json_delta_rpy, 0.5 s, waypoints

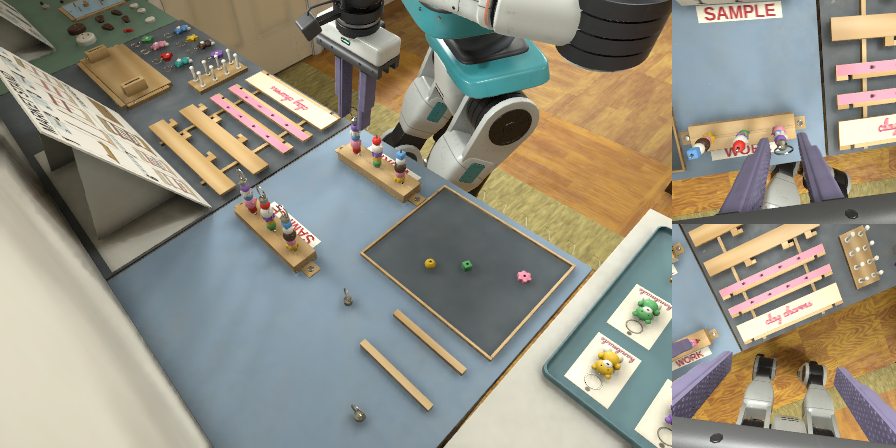R 367 69 262, 0 0 -100, 0 -100 0, 128. L 319 292 105, 6 -10 -99, 56 -82 12, 34. Base. Camera 423 913 565, -5 -64 -77, -98 18 -8

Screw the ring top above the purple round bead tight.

{"right": {"position": {"x": 0.0, "y": 0.0, "z": -0.2}, "rotation": {"roll": 0.0, "pitch": 0.1, "yaw": 0.0}}, "left": {"position": {"x": 0.2, "y": 0.7, "z": -2.7}, "rotation": {"roll": 5.8, "pitch": 3.7, "yaw": 0.4}}}
